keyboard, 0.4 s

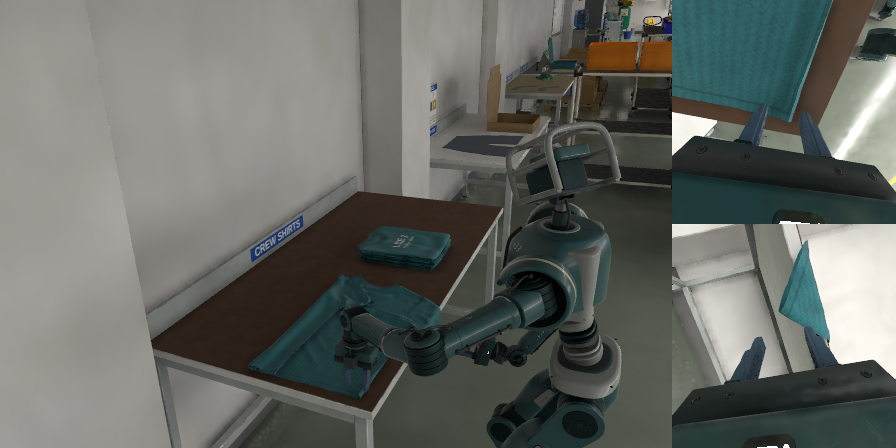R 368 1126 1691, -97 -23 11, 23 -97 -2, 56. L 12 993 1309, 0 100 0, 89 0 -45, 44. Base. Camera 1829, -2 37 93, 100 5 0

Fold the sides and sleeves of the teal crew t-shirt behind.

R> d1 f7 s3 i1 j6 L> f2
